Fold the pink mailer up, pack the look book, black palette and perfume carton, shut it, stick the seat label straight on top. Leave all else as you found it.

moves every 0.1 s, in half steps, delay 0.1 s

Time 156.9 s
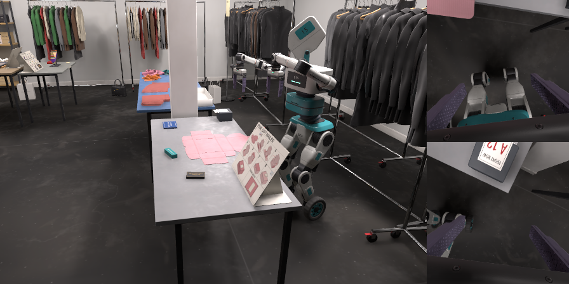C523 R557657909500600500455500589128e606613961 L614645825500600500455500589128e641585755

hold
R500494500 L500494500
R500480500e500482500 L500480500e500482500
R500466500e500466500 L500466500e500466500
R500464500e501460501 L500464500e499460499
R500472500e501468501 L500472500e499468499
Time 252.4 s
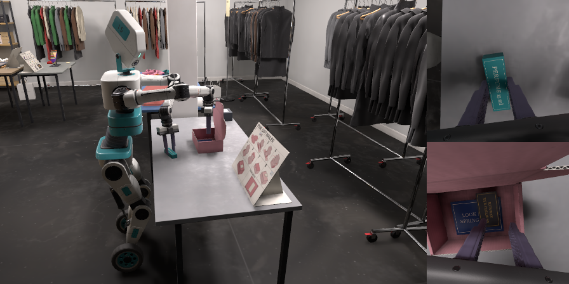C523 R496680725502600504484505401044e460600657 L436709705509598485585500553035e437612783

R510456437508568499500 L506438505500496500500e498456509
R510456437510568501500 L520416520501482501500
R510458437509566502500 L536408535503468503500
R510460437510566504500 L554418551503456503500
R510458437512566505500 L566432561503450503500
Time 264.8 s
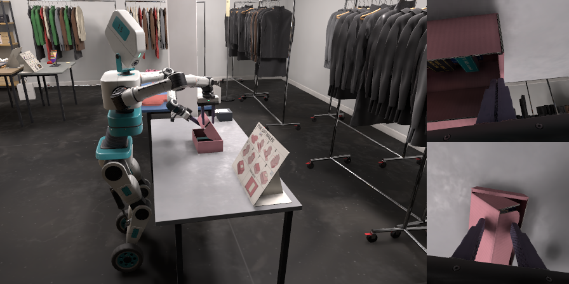C523 R495668726501600507402503479050e457587658 L487688770576562518476502597002e422610822

hold
R504504501500500500500
hold
hold
hold
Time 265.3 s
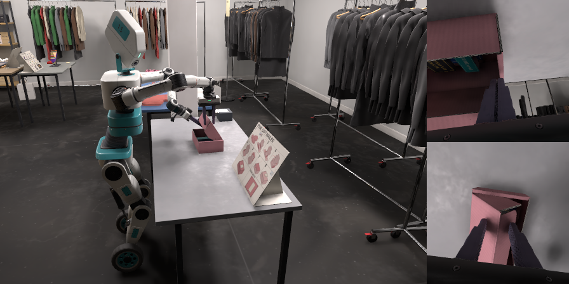C523 R496668726502600507402503478044e457588658 L487688770576562518475502597002e422610822

hold
R503502500 L500502500500500500516
R500500500500500500500 L499500499
hold
L491498498499500501500
L464490495497500513500
L439482502496502526500e477462525
L431480538501512541500e446436551
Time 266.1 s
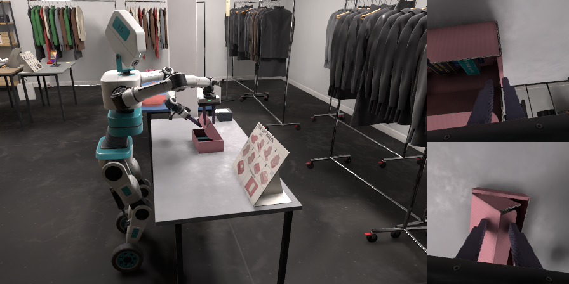C523 R496668726502600507402503478044e457587658 L479686770570570517476501597018e419606825

R499504499500500497500 L435482576505520552500e414426573
R491510498502500489500 L449480599507522549500e401440573
R481520494504500477500 L467480610510524541518e404460560
R475532492506500466500 L498492608515532522500e418498550
R473540492510500458500 L526504606520540504500e434528541
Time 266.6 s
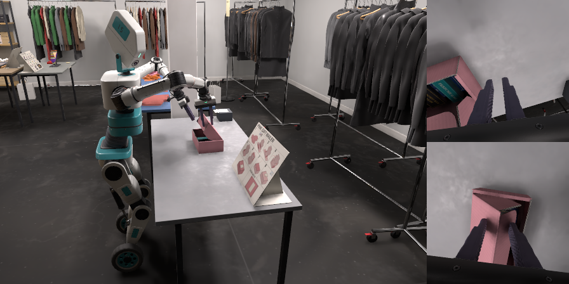C523 R493672725519598510404521479043e455582652 L469681795544589512501486599018e396594842

R471546490510500458500e489474482 L539514607524544497500e443536535
R474546490509500460500e501504493 L540512605527544494500e446532527
R478544491509500463500e510526504 L540510605527544494500e453526520
R481540494507500471516 L542510604527544494500e458526517
R480530496500500500500e511532496 L539510604527542494500e469522510
